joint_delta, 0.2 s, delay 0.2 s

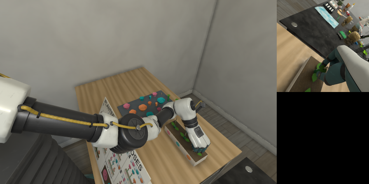R joints 10 48 44 16 -87 120, 188 -729 83, -3 -1 -100, -84 -54 3, 1, tips 16 35 124, 16 57 126, 7 44 68, -10 42 60, -22 40 55. Torso joints 449. Base. Camera -135 -491 697, 77 6 -63, 4 -100 -5

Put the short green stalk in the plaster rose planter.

R499500501501499501504t500497500i500503500m500500499r500500500l500500500 B500500500
